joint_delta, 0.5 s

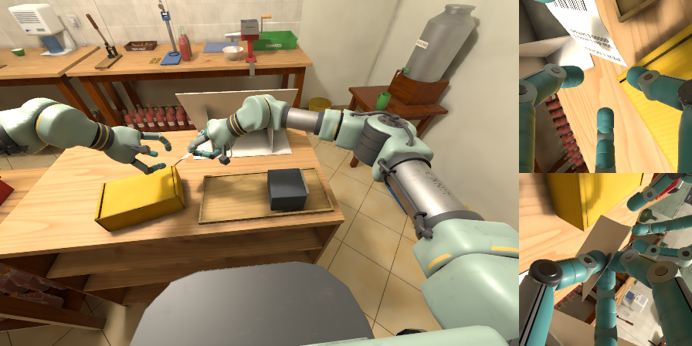R joints 84 16 -87 81 -83 43 152, 575 142 1031, 11 83 -54, 31 49 82, 0, tips 0 -8 146, 6 5 146, -6 4 146. L joints 103 61 -107 107 -102 52 -145, 571 245 1021, 45 -42 -79, -89 -13 -44, 44, tips 0 30 147, 26 -15 147, -26 -15 147. Torso joints 380. Base. Camera 108 -11 1414, 68 -6 -73, -10 -100 0

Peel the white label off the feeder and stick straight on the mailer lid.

R500499500500500500501501t500506496i493494495m507495495 L500501500500501500499501t500501500i500500500m500500500 B475572447
